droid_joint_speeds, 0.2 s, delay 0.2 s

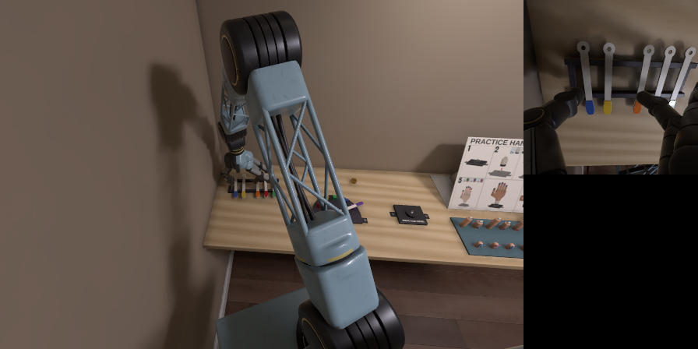R joints -7 43 -3 104 -5 35 116, 710 23 57, -3 -9 -100, -31 -95 9, 80, tips 0 -53 176, 30 122 160, 0 50 178, -30 124 157. Torso joints 477. Camera 15 177 868, 64 -22 -74, -32 -95 0

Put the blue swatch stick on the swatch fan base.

[-0.01, 0.02, 0.01, -0.02, 0.00, -0.06, -0.01, 0.66, 0.000, 0.033, -0.050, 0.000, 0.000, 0.000, 0.000, -0.036, -0.052, 0.000, 0.000, 0.000, 0.000]
